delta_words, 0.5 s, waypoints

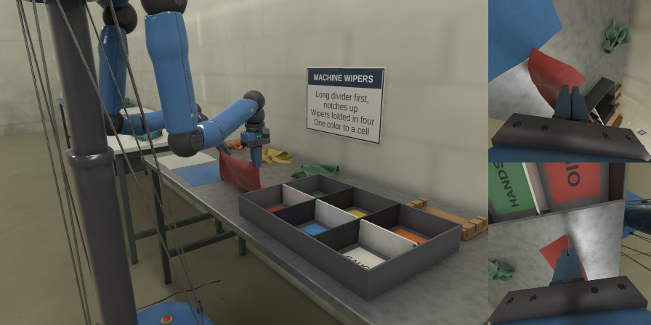R 28 371 1212, 1 100 3, -85 3 -53, 2. L -85 380 1401, 60 78 -14, 77 -62 -17, 6. Base. Camera 512, -1 29 96, 100 5 0

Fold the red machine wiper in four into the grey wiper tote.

R left 12 down 12 near 7 tipnear 2 tipleft 1 close 2 L left 12 down 13 near 8 tipaway 0 close 6 B500500500
